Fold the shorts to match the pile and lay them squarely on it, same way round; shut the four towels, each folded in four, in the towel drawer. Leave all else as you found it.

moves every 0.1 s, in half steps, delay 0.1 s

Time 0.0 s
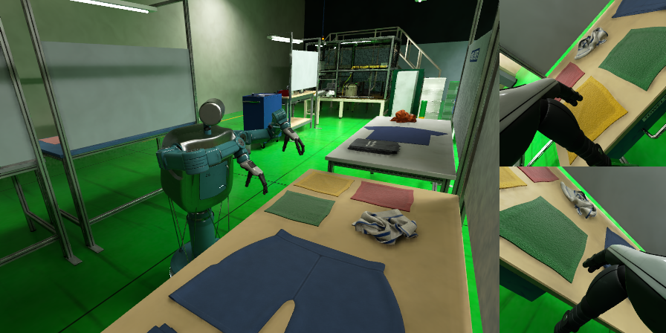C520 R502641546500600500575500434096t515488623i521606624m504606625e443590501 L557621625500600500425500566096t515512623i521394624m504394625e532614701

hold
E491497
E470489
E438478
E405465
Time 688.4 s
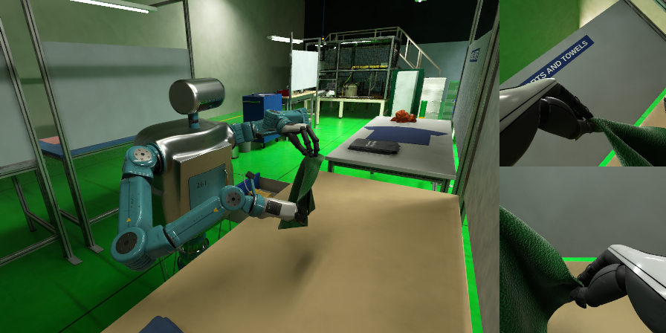C520 R531612430556563554577485438000t515536625i521550626m503549626e421614397 L545573457537576447455565561001t514462625i521446627m503446628e553563561

R456480488471502510500 L485524514507496505500
R458480492471502510500 L487524515508496507500
R460478495470500508500 L487524515508494507500
R461478497471502510500 L487526513508494507500e499494494
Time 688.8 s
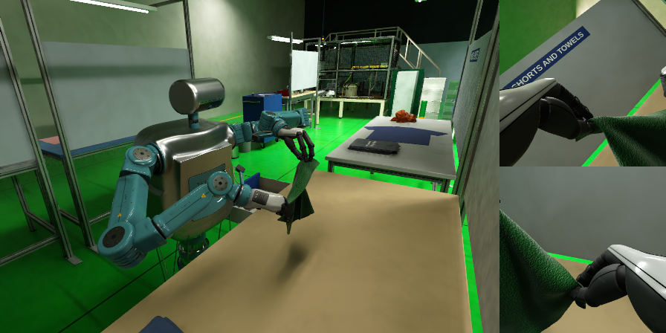C520 R521609427552576539577478441000t515536625i521550626m503549626e417608393 L542578460535581452450559563001t514462625i521446627m503446627e553563560

R463476498471502510500 L487528513509494505500
R465472502471502510500 L487528515509496505500
R467472505471502510500 L487530515508496507500
R471474510471502510500 L487530515508494507500
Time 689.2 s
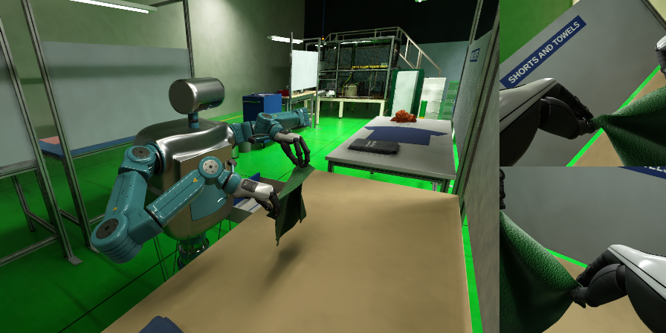C520 R513604426547586520578470445000t516537625i521550626m503549626e416601391 L539583463534585459446553565001t514462625i521446627m503446627e553562558

R476474514471502510500 L487530513508494507500
R477474516473502509500 L487530513507496505500
R479476517475502508500 L487528513507496505500
R482478518477502507500 L488526512507496505500
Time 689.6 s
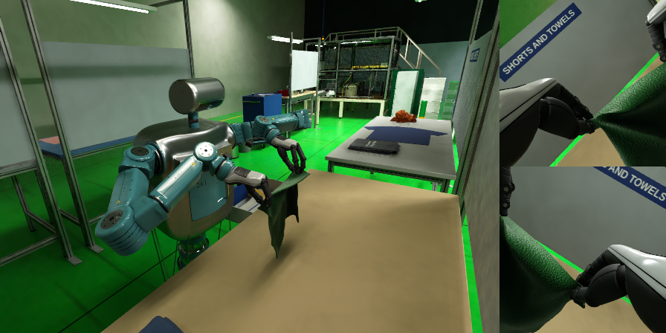C520 R507598427542591501579464450000t516537625i521550626m503549626e421595390 L536590467531588464441547565001t514462625i521446626m503446627e554564556

R485480514479502506500 L489524510507496505500
R487484513481502507500 L491522509506496504500e501498493
R488486512485502505500 L493518508
R492488511488500504500e520476504 L496512506504498503500
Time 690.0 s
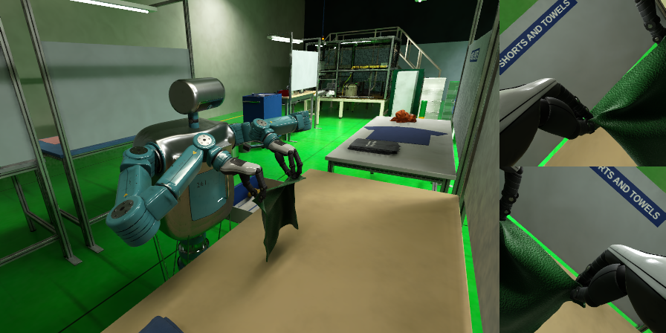C520 R504594430538592486580460455000t516537625i521550626m503549626e428589391 L533595469529591469437542566001t514462625i521447626m503446627e554565555

R496492506493500504500 L497508504
R498498501
R500500500500500500500
hold
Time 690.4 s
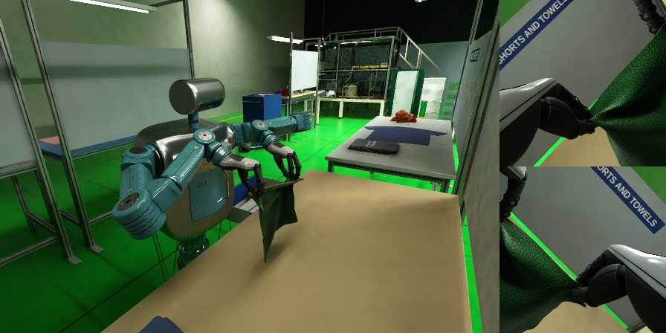C520 R502593431535591480581460457000t516537625i521550626m503549626e431586392 L532597470528591471436540566001t514463625i521447626m503446627e554565554

hold
hold
hold
hold
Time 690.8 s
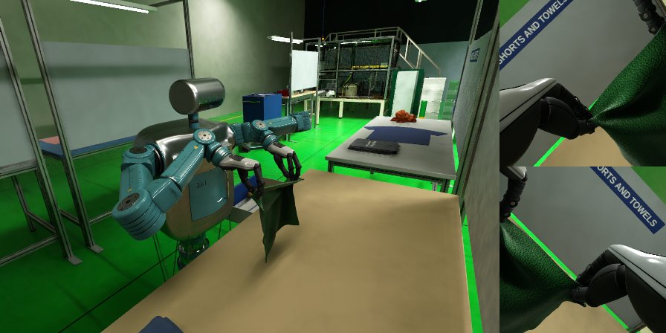C520 R502593431536591481581459457000t516537625i521550626m503549626e431586392 L532597470528591471436540566001t514463625i521447626m503446627e554565554

hold
hold
hold
hold
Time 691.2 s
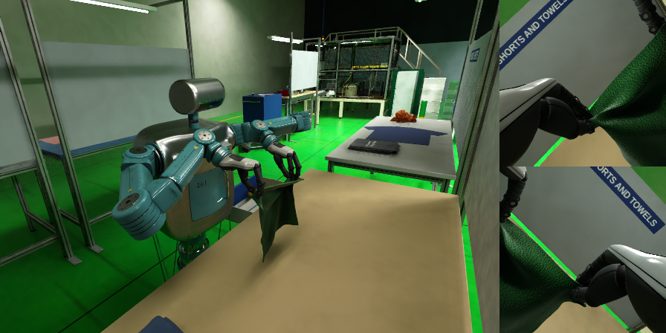C520 R502593431536591481581459457000t516537625i521550626m503549626e431586392 L533597470528591471436540566001t514463625i521447626m503446627e554565554

hold
hold
hold
hold
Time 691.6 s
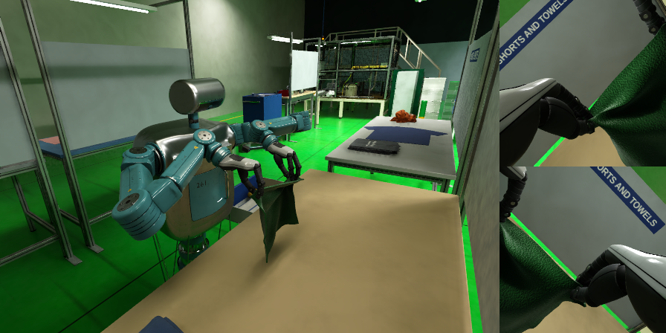C520 R502593431536591481581459457000t516537625i521550626m503549626e431586392 L533597470528591471436540566001t514463625i521447626m503446627e554565554

hold
hold
hold
hold
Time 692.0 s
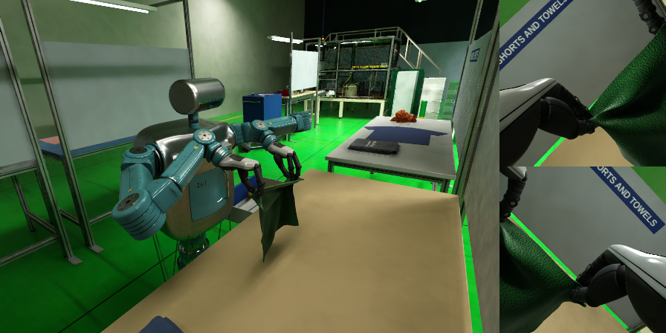C520 R502593431536591481581459457000t516537625i521550626m503549626e431586392 L533597470528591471436540566001t514463625i521447626m503446627e554565554

hold
hold
hold
hold
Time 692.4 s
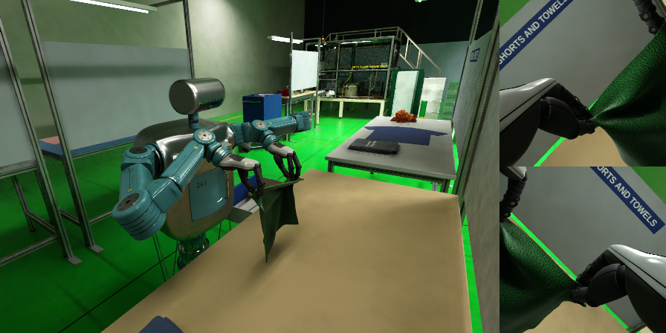C520 R502593431536591481581459457000t516537625i521550626m503549626e431586392 L533597470528591471436540566001t514463625i521447626m503446627e554565554

hold
hold
hold
hold
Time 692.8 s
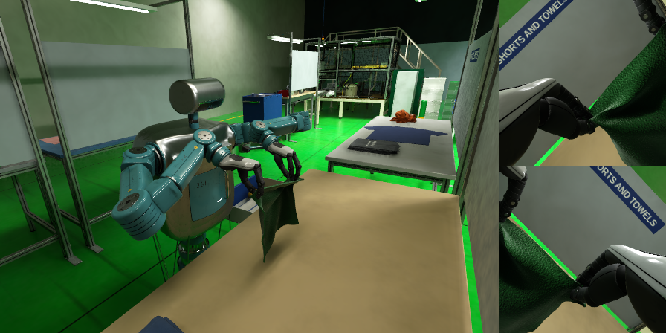C520 R502593431536591481581459457000t516537625i521550626m503549626e431586392 L533597470528591471436540566001t514463625i521447626m503446627e554565554

hold
hold
hold
hold
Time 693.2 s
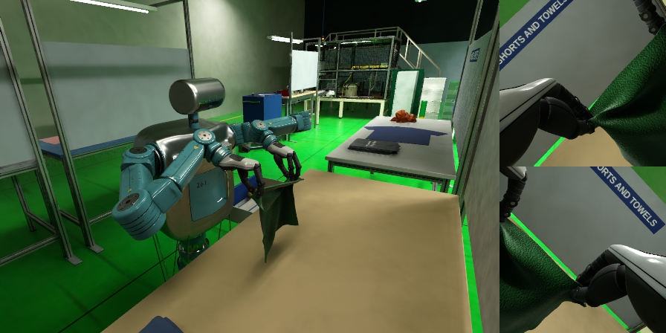C520 R502593431536591481581459457000t516537625i521550626m503549626e431586392 L533597470528591471436540566001t514463625i521447626m503446627e554565554

hold
hold
hold
hold
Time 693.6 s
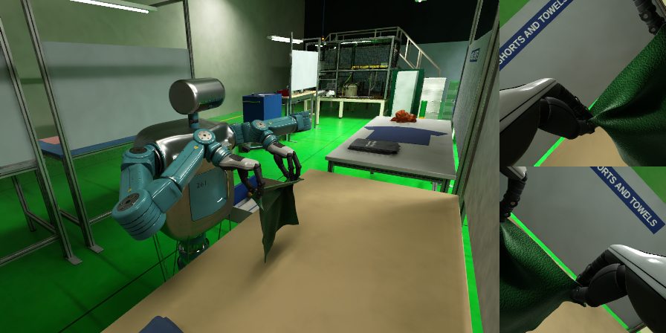C520 R502593431536591481581459457000t516537625i521550626m503549626e431586392 L533597470528591471436540566001t514463625i521447626m503446627e554565554

hold
R499502498500504500500e502492499 L503500501500496500500
R499502498503508501500e504484500 L503502501501494502500
R499500498504510503500 L503502501504492503500
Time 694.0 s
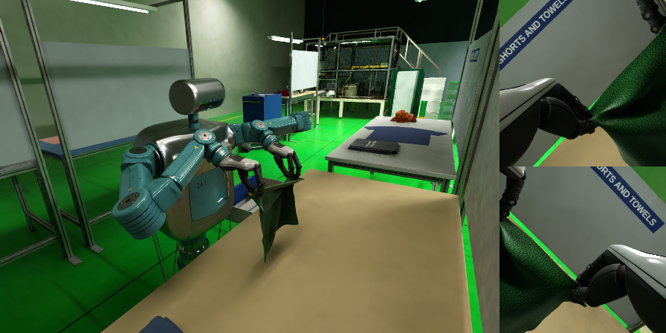C520 R502593431535591480580460456000t516537625i521550626m503549626e431585392 L533597470528592471435540565001t514463625i521447626m503446627e554565554

R498500496502512504500e511480504 L504500503504490503500
R496502497502512504500e511478504 L502502504504488503500
R496502497502514504500e510474502 L504502503504488503500
R498502496504514503500 L503502501504488503500
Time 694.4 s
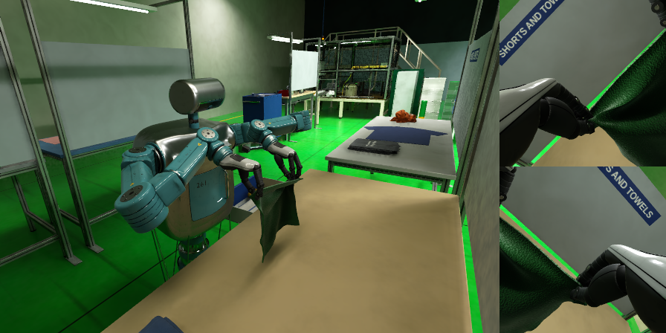C520 R502593431531593479577462448000t516537625i521550626m503549626e433581392 L533598471528593476430537561001t514463625i521447626m503446627e553564551

R498502496504514503500e511484504 L504502503502488504500
R498502496502510504500e506480504 L504502503502490504500
R498500496502508504500 L504502503503492501500
hold
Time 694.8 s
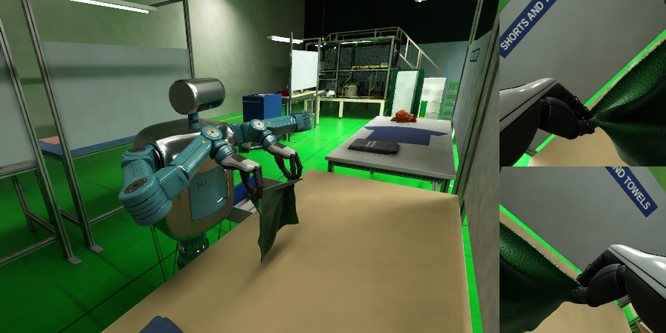C520 R502594430528594478573465441000t516537625i521550626m503549626e436577393 L534598471528594479425535556001t514463625i521447626m503446627e553563548

hold
hold
hold
hold
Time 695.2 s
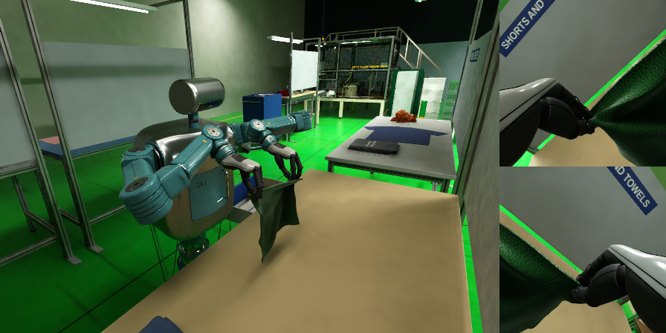C520 R502594430527594479572466440000t516537625i521550626m503549626e436577393 L534598471528594480424535555001t514463625i521447626m503446627e553563547

hold
hold
hold
hold
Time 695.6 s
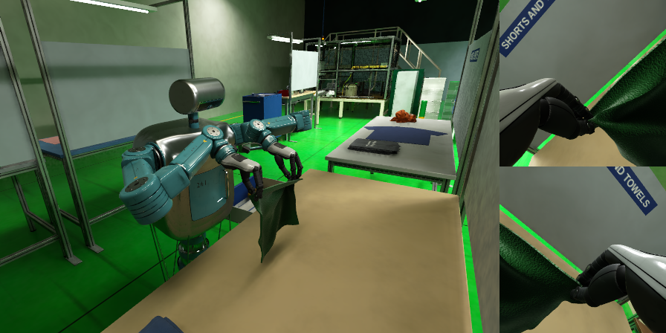C520 R502594430527594479572466440000t516537625i521550626m503549626e436577393 L534598471528594480424535555001t514463625i521447626m503446627e553563547

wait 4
R512498488497500499500e488482495 L514500493499500498500
R524496477496500496500e484474495 L529498481498500496500
R537494466495500494500e483484493 L541498471495500494500
R545494460494498492500e486500494 L549498464494502492500
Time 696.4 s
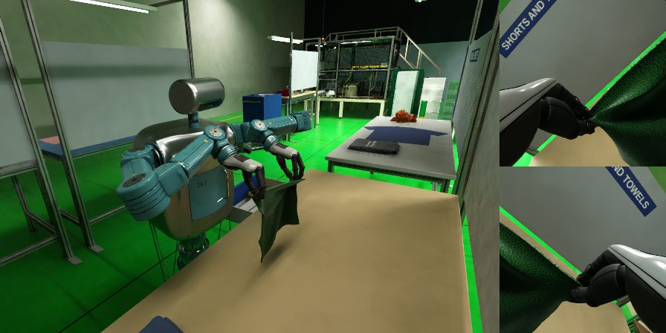C520 R504593428528593477572464441000t516537625i521550626m503549626e435574393 L536598469529593479425536555001t514463625i521447626m503446627e553563547

R553494454493498490500e488506495 L557496458493502490500
R559496448490498489500e491508495 L562496454492502488500
R562498445490498489500 L565500450491502487500
R563500447489496487500 L567500451491502487500
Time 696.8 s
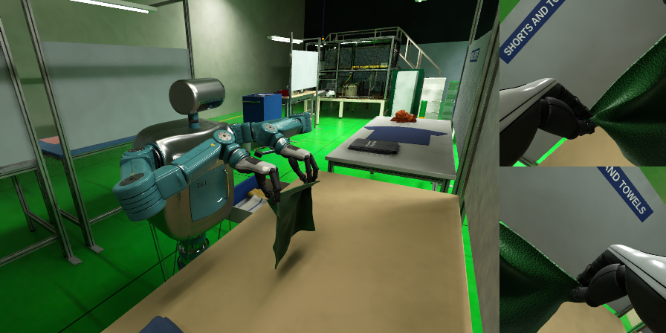C520 R515592419534590473570456443000t516537625i521550626m503549626e434574392 L547597460535590474428543554001t514463625i521447626m503446627e553565548

R561500448489498487500 L567502451491502487500e502514495
R561502448489500487500e508526503 L566502452489502487500e501512488
R563502447488500486500e512526505 L566504452489500487500e501516484
R563504447488500486500e513522505 L567506451488500486500e497520481
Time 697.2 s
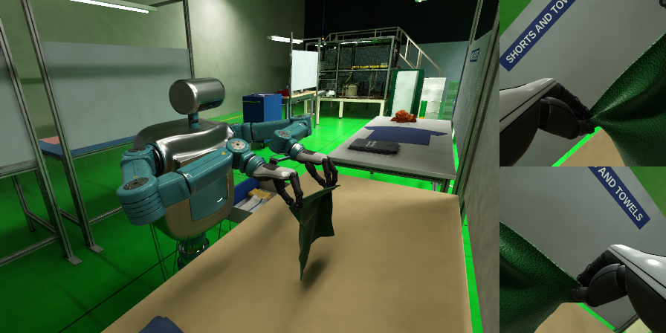C520 R529592408541585467567447447000t516537625i521550626m503549626e435577393 L561597449542585468433553552001t514462625i521447626m503446628e554568546

R563504447488500486500e515516508 L567508451490500485500e498520479
R561508448489498487500e518518509 L565508455490500485500e497520477
R557508452489498487500i497474486e518516509 L559508457491500487500e497520475
R549508456492500488500 L555508462490500489500e496520478
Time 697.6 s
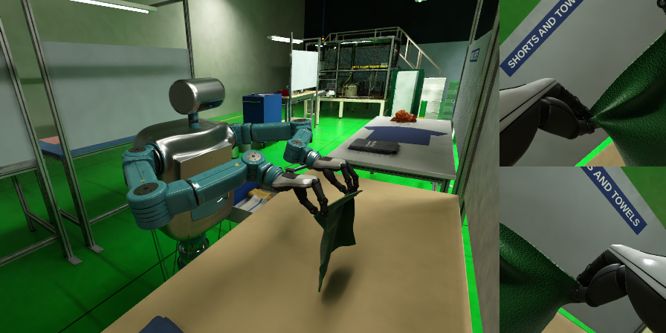C520 R543593398549578461562438452000t516537625i521550626m503549626e439581394 L574598439549578462438562548001t514462625i521447626m503446628e553572541

R540506464493500490500 L545508469493500490500e496516482
R527506473494500492500 L532508480494500492500
R508510489498500496500 L514510493498500496500
R492512502500500500500 L496512506
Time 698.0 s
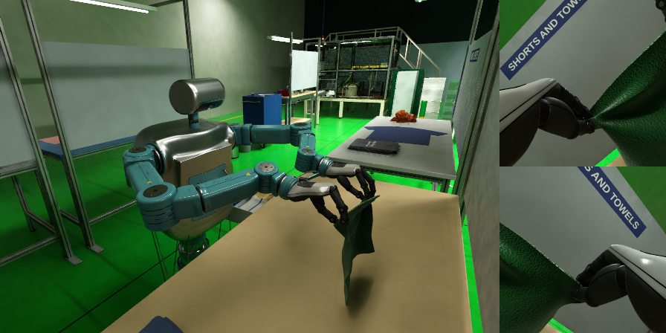C520 R552594391554573458557431455000t516537625i522550626m503549626e442583397 L583599432554573458443568545001t514462625i521446626m503445628e552575536

R481514512501500502500 L487514515501498502500
R476518514502500504500 L483518520502498504500
R475522517503500505500 L481522520504500504500
R471526519505500506500 L479524521504500504500
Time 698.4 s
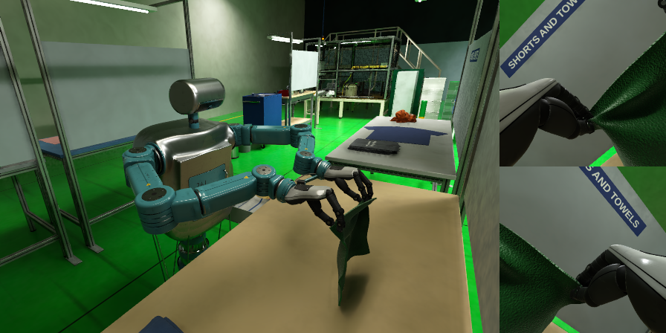C520 R548598393553574459558433454000t516537625i522550626m503549626e440586396 L580603434553574459441567545001t514462625i521447626m503445628e553577538

R468528520505500506500 L476526523504500504500
R466530521505500506500 L472530525505500506500e503502510
R465536524504500507500 L471534528506498508500
R463538525504502509500e484508495 L471536528508498507500
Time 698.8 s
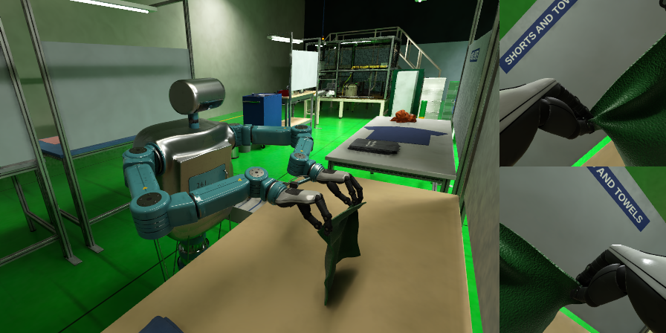C520 R543603398550577461561437452000t516537625i522550626m503549626e438588395 L575608438550577461439563547001t514462625i521447626m503446628e553578540

R463540525506502508500e484508495 L471538528508500507500
R464540527506500508500 L471538528506500508500
R463546525506500508500 L471542528507500510500
R465544524506500508500 L472544525509500509500
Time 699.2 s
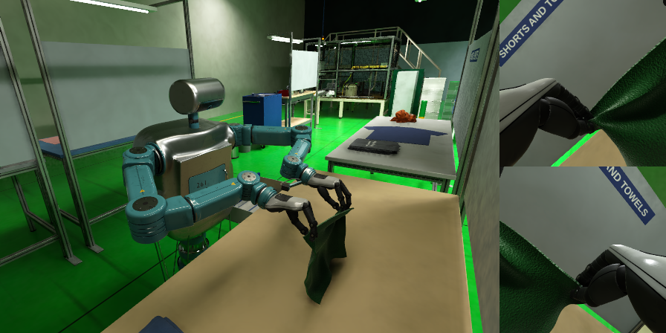C520 R535611403546581464564442450000t516537625i522550626m503549626e435590394 L569615443545582464436558550001t514462625i521447626m503446628e554580543

R465544524506500508500 L472542525509498509500
R465544524506500508500 L472542525509498509500
R465546524506500508500e488514499 L473542527509500509500e501510506
R467546523506500508500 L473544527506500508500e501508506
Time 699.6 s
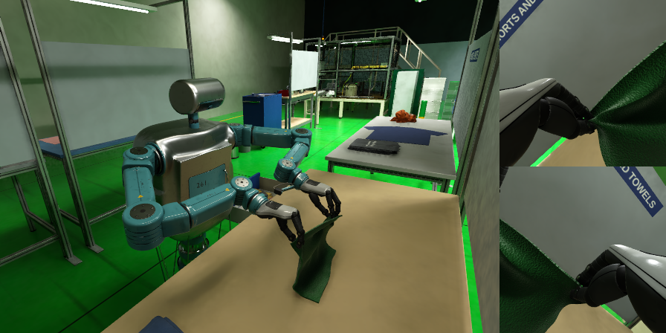C520 R528621409542585468567447447000t516537625i522550626m503549626e432595393 L562624448540586469432550553001t514462625i521447626m503446627e554584544

R465544524507500510500 L471544528506500508500e499514507
R465544524507500510500 L471542528509500509500
R464542527504500509500 L471540528510498511500
R464542527504500507500 L471540528510498511500
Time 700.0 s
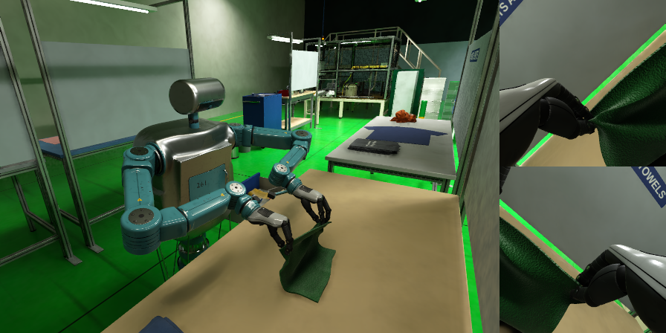C520 R521630414536589472570454445000t516537625i522550626m503549626e430598393 L556633454534590473429544555001t514463625i521447626m503446627e554586545

R462542528504500504500 L469538527510500511500
R461542526504500504500 L468538529511500513500
R460542528503500505500 L468538529512500514500e500508504
R462540528503500505500 L469538527511500513500
